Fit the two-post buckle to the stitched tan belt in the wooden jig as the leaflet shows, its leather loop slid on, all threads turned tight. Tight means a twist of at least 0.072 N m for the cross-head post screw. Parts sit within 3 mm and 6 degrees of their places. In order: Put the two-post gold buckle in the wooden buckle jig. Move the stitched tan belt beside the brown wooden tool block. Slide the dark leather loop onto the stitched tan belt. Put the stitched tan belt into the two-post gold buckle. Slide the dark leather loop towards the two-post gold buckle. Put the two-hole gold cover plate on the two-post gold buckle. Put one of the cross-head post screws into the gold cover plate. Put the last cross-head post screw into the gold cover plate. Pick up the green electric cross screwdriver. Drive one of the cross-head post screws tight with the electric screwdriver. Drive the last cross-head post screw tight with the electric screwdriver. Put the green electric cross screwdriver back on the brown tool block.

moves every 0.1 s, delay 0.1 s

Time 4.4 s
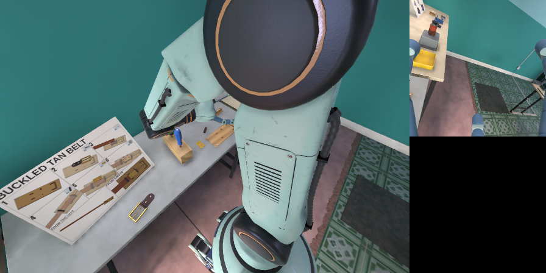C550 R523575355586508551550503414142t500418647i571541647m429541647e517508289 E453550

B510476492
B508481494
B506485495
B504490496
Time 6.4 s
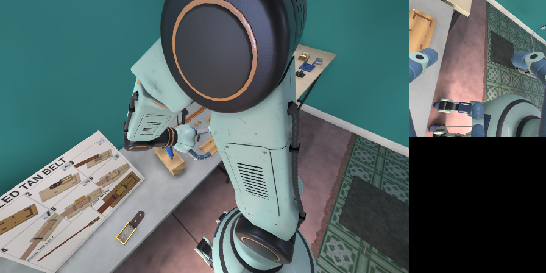C550 R501615337572561533554480418091t500441646i544526647m456526647e506512290 E453550

R465531466485502516500t500509500i496497500m504497500
R462529464486502517500t500509500i496498497m504498497
R461525464486502516500t500510499i498499499m502499499
R460523463487503516500t500502500i494497498m506497498
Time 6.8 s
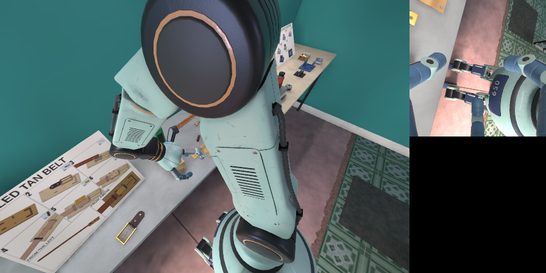C550 R484629321556581517558477422073t500452646i537521645m463521645e502513289 E453550

R459521462488504517500t500510499i486492496m515492496
R458518462488504517500t500504500i498499500m502499500
R457516463489504517500t500511498i492496498m507496498
R456516464490505517500t500499498i508505502m492505502
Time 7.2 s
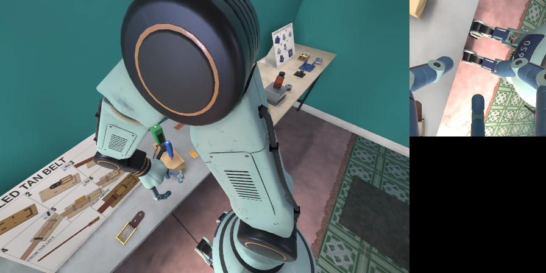C550 R465638304536593500560477423055t500460646i529517643m471517643e497515288 E453550

R455516464491506517500
R455517465492507517500
R455519466492507516500
R456520469493507516500
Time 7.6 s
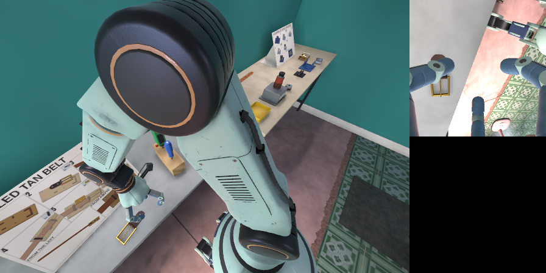C550 R445645288512598487558482420065t500459644i535521644m465521644e491518287 E453550

R458521473495508515500
R466519478497507513500
R473516483498506510500
R482512489498504507500
